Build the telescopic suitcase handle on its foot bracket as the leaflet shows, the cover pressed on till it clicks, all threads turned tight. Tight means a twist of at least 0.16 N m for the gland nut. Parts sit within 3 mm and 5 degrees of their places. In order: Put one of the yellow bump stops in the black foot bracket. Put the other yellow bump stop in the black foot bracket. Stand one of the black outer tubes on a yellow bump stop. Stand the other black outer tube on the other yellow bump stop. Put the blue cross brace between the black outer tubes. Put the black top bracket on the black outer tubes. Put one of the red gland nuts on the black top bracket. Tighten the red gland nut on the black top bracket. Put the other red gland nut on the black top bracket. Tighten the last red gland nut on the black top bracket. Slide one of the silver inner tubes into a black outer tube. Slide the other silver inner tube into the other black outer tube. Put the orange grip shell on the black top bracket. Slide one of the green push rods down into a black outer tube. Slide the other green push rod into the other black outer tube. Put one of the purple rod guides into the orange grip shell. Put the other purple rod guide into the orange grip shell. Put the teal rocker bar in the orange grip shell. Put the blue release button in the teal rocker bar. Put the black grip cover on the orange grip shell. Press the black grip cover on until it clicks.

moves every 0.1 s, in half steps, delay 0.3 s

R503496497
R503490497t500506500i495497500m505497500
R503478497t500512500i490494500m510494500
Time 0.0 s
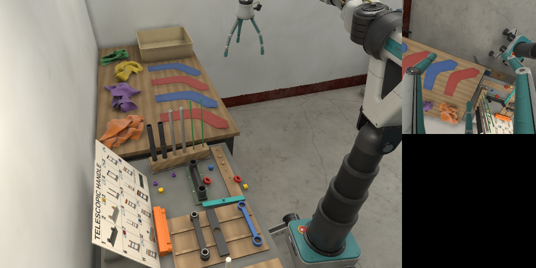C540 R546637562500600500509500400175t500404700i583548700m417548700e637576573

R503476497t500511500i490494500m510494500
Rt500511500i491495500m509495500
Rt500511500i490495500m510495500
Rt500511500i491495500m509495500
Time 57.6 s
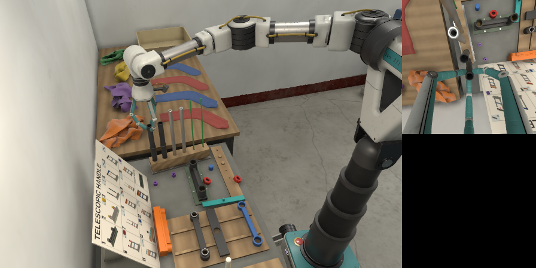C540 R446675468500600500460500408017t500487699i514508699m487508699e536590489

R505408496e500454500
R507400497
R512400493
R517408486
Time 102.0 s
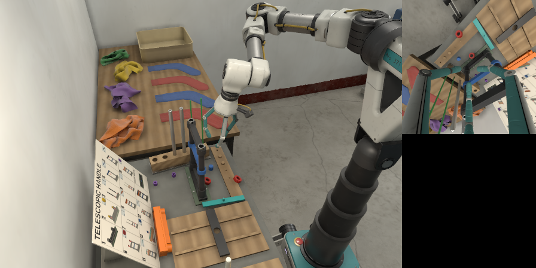C540 R512677447481598507417488445046t500471699i525515699m474515699e557591526

R497628500500466526500
R497626500500466526500
R501610502498470522500
R500590500497476518500e525542506
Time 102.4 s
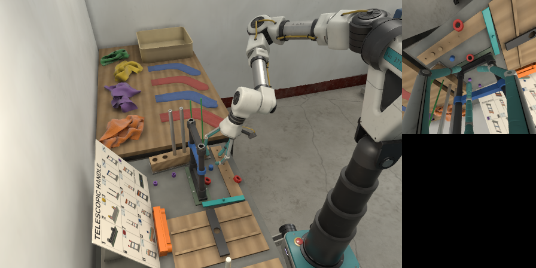C540 R511700446465594504433478429046t500471699i525515699m474515699e561603526

R497560500499486511500
R493536498
R492518496
R494508499
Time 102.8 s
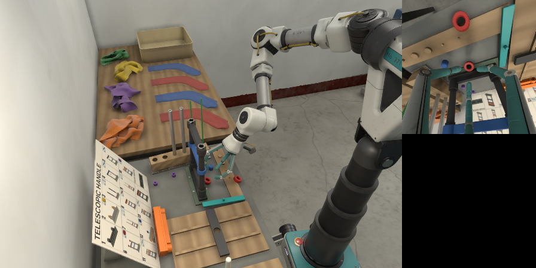C540 R509719446454589496450470419046t500471699i525515699m474515699e566615527

hold
hold
R502498499
hold
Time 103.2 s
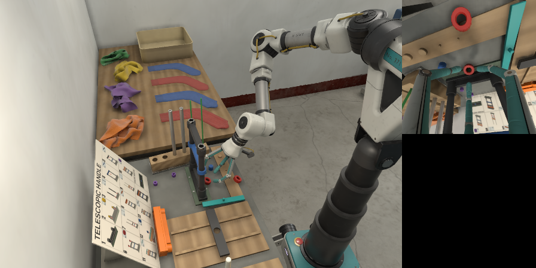C540 R508723446453588496451470418046t500471699i525515699m474515699e566617526

hold
R496506498
R490516498498498501500
R485526497
R485530497
R486528496
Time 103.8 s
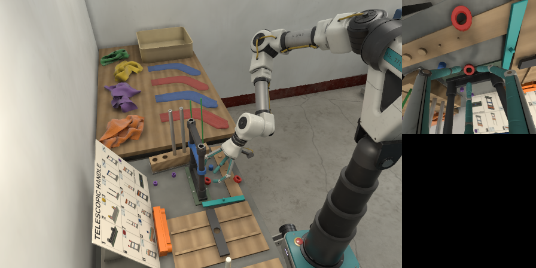C540 R507724446452588496451470418046t500471699i525515699m474515699e566617526

R487524497
hold
hold
hold
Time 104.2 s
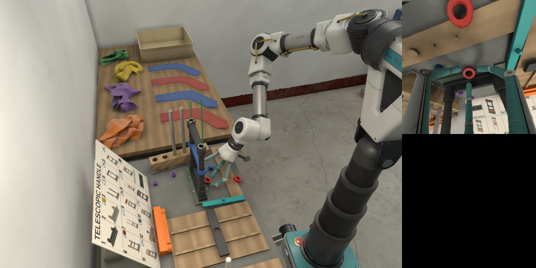C540 R504730446452588495452469418046t500471699i525515699m474515699e565620524

Rt500503500i498499500m502499500
Rt500505500i496498500m504498500
Rt500505500m504498500
R502498499t500505500i497498500m504498500
Rt500504500i497498500m504498500
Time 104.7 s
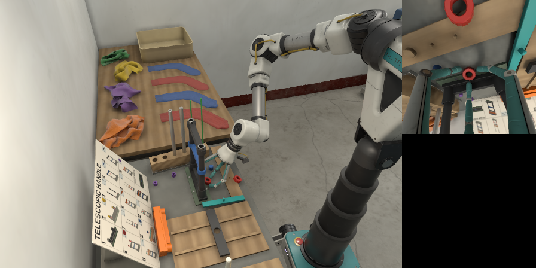C540 R504731446452588494452469418043t500473699i524514699m475514699e565621523

Ri497498500m504498500
Rt500504499i495497499m505497499
Rt500509497i489493496m510494496
Rt500514495i483490494m516490494
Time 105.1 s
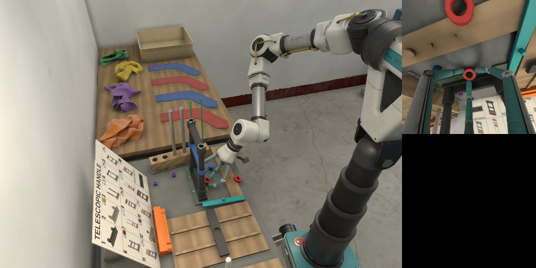C540 R504731446452588494452469418032t500479699i520512699m481512699e565621523

Rt500513496
hold
hold
R506480498
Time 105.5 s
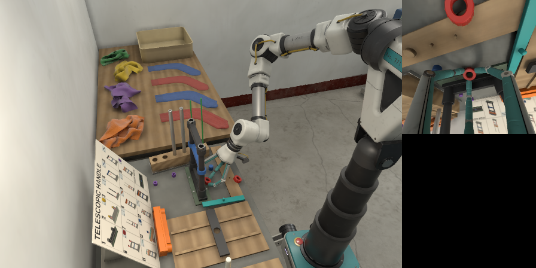C540 R504731446452588494452469418028t500481698i518511699m482510699e565621523

R509458498502496499500
R513426500503488495500e500448528
R514400502504478492500e500424538
R518384501506472488500e501408543
R523380497506468488500t500511497i484489495m516492495e503408539
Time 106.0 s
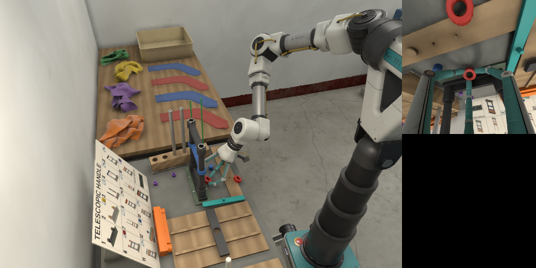C540 R504728446452588494453469417028t500481698i518511699m482510699e565619524

R530382486507468487500
R540390476507466487500
R551398461510466487500
R561406451510466487500
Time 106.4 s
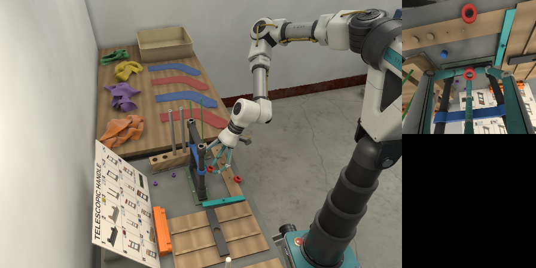C540 R507709446459591490465474410028t500481698i518511699m482510699e565605530

R566412442511468488500
R564418439510468490500
R549420443510468490500e464444468
R528422449511468488500
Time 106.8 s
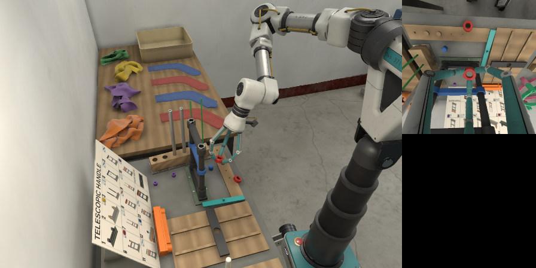C540 R516691440469594487483480403028t500481698i519511699m483511699e563593532

R502422458512466490500
R481422467512466490500
R453422476512468493500
R432424485512468493500i483490493m514491495
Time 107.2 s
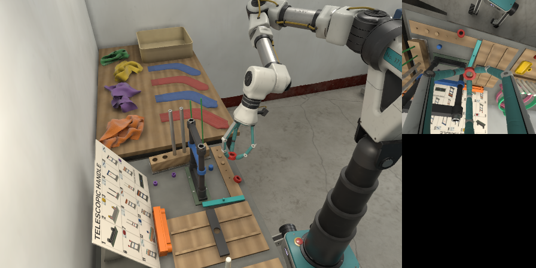C540 R525676430477597487502487401028t500481698i519511699m483511699e556584526

R411424492513468494500
R402426496513468494500e479448458
R402432496513468494500e478450454
R412446496513470497500
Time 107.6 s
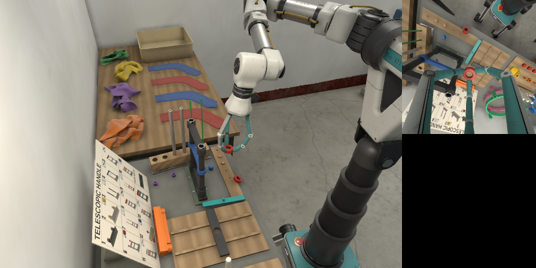C540 R519663426485598491522494403028t500481698i519511699m483511699e551572519

R441482496509478498500
R470518498
R493534501
R500530500
